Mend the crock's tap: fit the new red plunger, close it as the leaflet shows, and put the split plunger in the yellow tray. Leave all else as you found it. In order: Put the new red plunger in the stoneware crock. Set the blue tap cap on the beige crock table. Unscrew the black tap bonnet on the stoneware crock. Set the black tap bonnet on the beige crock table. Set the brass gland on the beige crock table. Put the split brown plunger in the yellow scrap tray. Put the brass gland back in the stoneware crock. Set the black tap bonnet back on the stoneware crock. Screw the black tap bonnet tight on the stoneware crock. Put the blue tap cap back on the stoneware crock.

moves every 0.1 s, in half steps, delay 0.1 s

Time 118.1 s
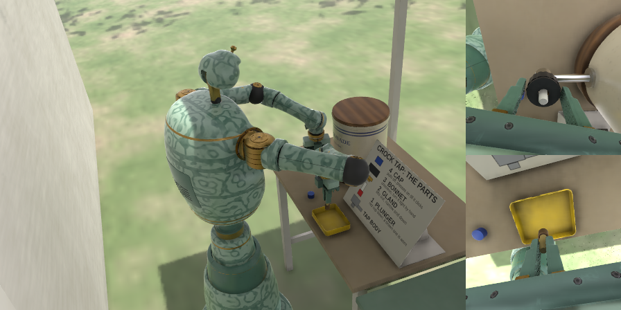C535 R558806597500600500529500404010e568720533 L557807663500600500600500502049e498730701

L500498500502590499500
L498498501502612499500
L498498501502616499500
L498498501500616500500
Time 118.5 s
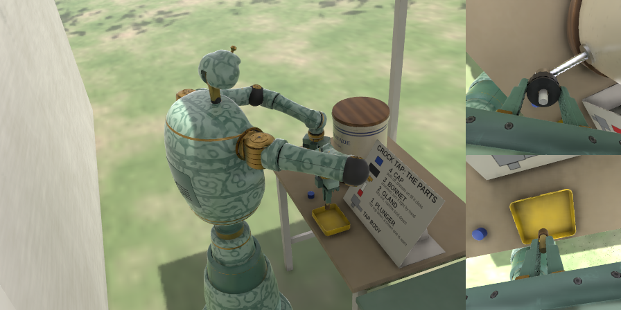C535 R558806597500600500529500404010e568720533 L557807663500600500576500436049e497734701

L499498498502616499500
L499498498502616499500
L499498498502616499500
L499498498502616499500
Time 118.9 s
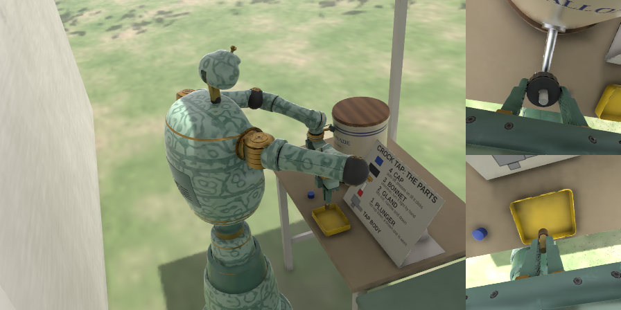C535 R558806598500600500529500404010e568720533 L557807663500600499504499400049e496737701

L498498501502616499500
L500498500502616499500
L499498498502616499500
L499498498502616499500
